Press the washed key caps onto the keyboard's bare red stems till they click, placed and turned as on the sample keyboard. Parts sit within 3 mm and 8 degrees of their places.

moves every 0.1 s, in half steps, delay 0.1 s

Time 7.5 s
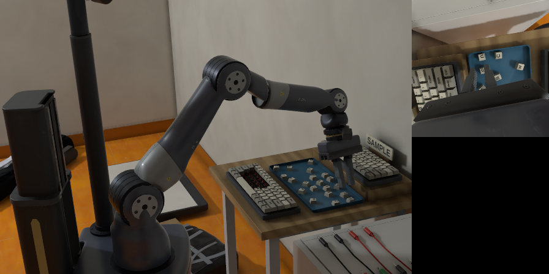C522 R586697631515594470410500456020e506610615

hold
R497510495
R495524493
R495526496
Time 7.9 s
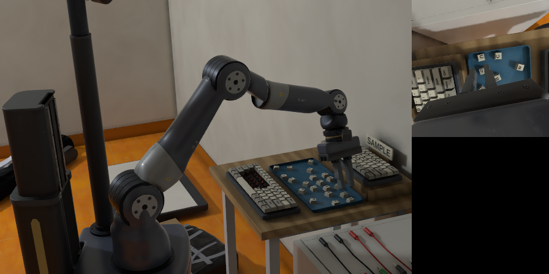C522 R585698631515594470410500456020e506610615

R497520498
R498512499
R498504499500500500492
R498500499
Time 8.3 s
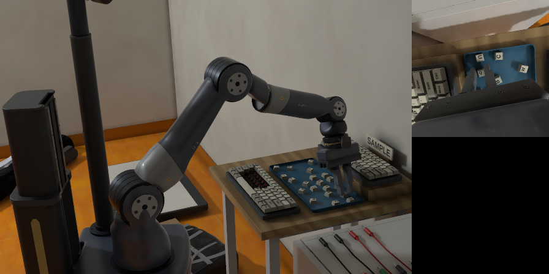C522 R585702631515594469410500456020e507611615

hold
hold
R498496499
R498486499
R494474501500498500500
